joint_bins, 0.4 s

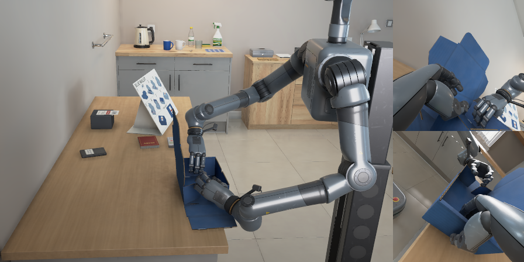R joints 36 35 -51 89 81 -62 -65, 515 -43 829, 8 3 -100, -22 97 1, 20, tips 17 28 122, 25 64 124, 6 65 124, -14 64 120. L joints -18 13 4 93 130 -53 -50, 454 152 887, 30 -95 -8, -87 -24 -43, 24, tips 21 -29 123, 26 -70 124, 6 -70 124, -15 -70 121. Torso joints 738. Base. Camera 383 1426 1519, 9 -94 -34, -99 -10 3

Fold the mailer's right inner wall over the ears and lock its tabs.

128 129 128 129 128 128 129 2 128 131 126 128 127 128 128 127 128 128 128 128 128 128 128 128 128 128 128 80 128 128 128 128 128 128 128 128 128 128 128 128 128 128 128 128
